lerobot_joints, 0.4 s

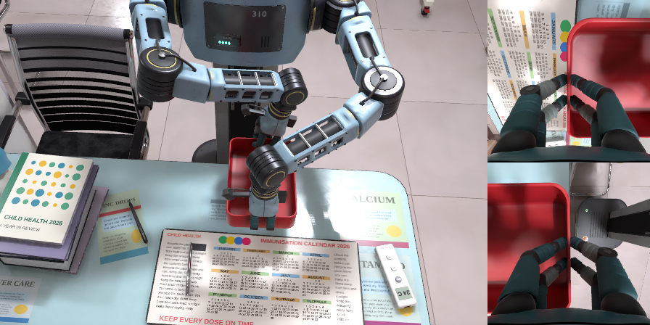R joints 94 -8 -103 99 -85 90 105, 287 61 102, 0 -26 -96, -100 -2 0, 0, tips 19 -7 130, 19 7 131, -19 7 131, -19 -7 131. L joints 87 21 -96 79 -91 83 -121, 522 66 103, 0 0 -100, -100 -2 0, 0, tips 19 7 131, 19 -7 131, -19 -7 131, -19 7 131. Torso joints 652. Camera 1084 36 1111, -59 -2 -81, -5 100 2
{"right_j1.pos": 94.0, "right_j2.pos": -7.6, "right_j3.pos": -103.4, "right_j4.pos": 99.4, "right_j5.pos": -84.5, "right_j6.pos": 90.3, "right_j7.pos": 104.6, "right_grip.pos": 0, "right_thumb_x.pos": 18.6, "right_thumb_y.pos": -7.0, "right_thumb_z.pos": 129.7, "right_index_x.pos": 18.6, "right_index_y.pos": 7.2, "right_index_z.pos": 130.7, "right_middle_x.pos": -18.6, "right_middle_y.pos": 7.5, "right_middle_z.pos": 130.9, "right_ring_x.pos": -18.6, "right_ring_y.pos": -6.6, "right_ring_z.pos": 131.4, "left_j1.pos": 87.2, "left_j2.pos": 20.8, "left_j3.pos": -95.6, "left_j4.pos": 78.5, "left_j5.pos": -91.1, "left_j6.pos": 82.9, "left_j7.pos": -120.8, "left_grip.pos": 0, "left_thumb_x.pos": 18.6, "left_thumb_y.pos": 6.7, "left_thumb_z.pos": 130.8, "left_index_x.pos": 18.6, "left_index_y.pos": -7.4, "left_index_z.pos": 131.1, "left_middle_x.pos": -18.6, "left_middle_y.pos": -7.2, "left_middle_z.pos": 131.0, "left_ring_x.pos": -18.6, "left_ring_y.pos": 7.0, "left_ring_z.pos": 130.6, "t1.pos": 651.9}

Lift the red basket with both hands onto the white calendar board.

{"right_j1.pos": 95.5, "right_j2.pos": -2.9, "right_j3.pos": -104.7, "right_j4.pos": 99.5, "right_j5.pos": -88.1, "right_j6.pos": 89.5, "right_j7.pos": 85.4, "right_grip.pos": 0, "right_thumb_x.pos": 18.6, "right_thumb_y.pos": 5.3, "right_thumb_z.pos": 123.0, "right_index_x.pos": 18.6, "right_index_y.pos": -15.9, "right_index_z.pos": 117.2, "right_middle_x.pos": -18.6, "right_middle_y.pos": -15.8, "right_middle_z.pos": 117.3, "right_ring_x.pos": -18.6, "right_ring_y.pos": 18.6, "right_ring_z.pos": 116.4, "left_j1.pos": 87.1, "left_j2.pos": 21.8, "left_j3.pos": -95.3, "left_j4.pos": 70.2, "left_j5.pos": -90.7, "left_j6.pos": 83.3, "left_j7.pos": -115.9, "left_grip.pos": 1, "left_thumb_x.pos": 18.6, "left_thumb_y.pos": -8.5, "left_thumb_z.pos": 123.1, "left_index_x.pos": 18.6, "left_index_y.pos": 15.9, "left_index_z.pos": 117.9, "left_middle_x.pos": -18.6, "left_middle_y.pos": 15.5, "left_middle_z.pos": 117.9, "left_ring_x.pos": -18.6, "left_ring_y.pos": -13.5, "left_ring_z.pos": 118.4, "t1.pos": 651.9}
